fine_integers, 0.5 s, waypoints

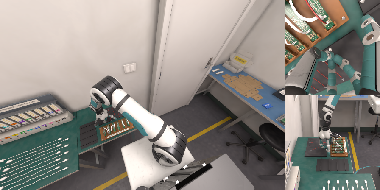R 538 313 844, 2 0 -100, 100 0 2, 1, tips 0 -8 142, 90 -29 145, 6 6 144, -6 6 144, -91 -30 145. Base. Camera 13 159 1731, 58 -26 -77, -40 -92 0
53843,31280,84399,22053,22108,197,72,0,-767,14228,8973,-2898,14493,606,604,14353,-641,611,14354,-9102,-2974,14469,0,0,0

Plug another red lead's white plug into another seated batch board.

53828,31272,84381,22053,22108,197,0,0,-613,14175,8940,-2875,14511,359,505,14236,-346,493,14198,-9086,-2985,14475,-7,11,5
